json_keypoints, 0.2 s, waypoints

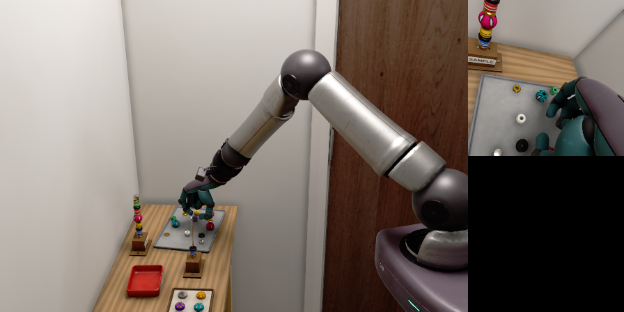R 420 -531 49, 7 8 -99, 61 -79 -2, 12, tips 18 28 107, 18 66 108, 6 44 74, -10 40 66, -22 39 60. Base. Camera 654 788 829, -23 -88 -41, -97 26 -2
{"arm": {"points": [411.7, -541.4, 168.5, 410.4, -518.7, 49.6, 430.1, -544.0, 48.9], "thumb": [17.8, 27.6, 106.9], "index": [17.6, 65.8, 107.6], "middle": [6.5, 43.7, 74.1], "ring": [-10.1, 40.4, 66.1], "little": [-21.6, 39.4, 59.8]}, "base": [0.0, 0.0, 0.000]}

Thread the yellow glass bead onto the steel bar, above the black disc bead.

{"arm": {"points": [406.4, -601.6, 160.9, 399.5, -586.2, 40.9, 415.1, -614.5, 40.8], "thumb": [17.8, 27.7, 106.9], "index": [17.6, 65.7, 107.5], "middle": [6.5, 43.8, 73.6], "ring": [-10.2, 40.5, 66.1], "little": [-21.3, 39.4, 60.0]}}
